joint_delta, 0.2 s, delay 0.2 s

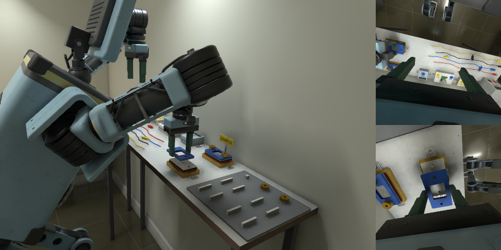R joints -15 140 59 122 116 -72 -20, 423 -173 61, 0 1 -100, -100 0 0, 55. L joints 160 22 -74 100 -50 109 -90, 360 63 283, 0 0 -100, 0 100 0, 110. Torso joints 297. Base. Camera -10 -863 402, 53 80 -29, 84 -54 5

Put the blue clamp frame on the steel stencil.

R502484492504494497489495 B500500500
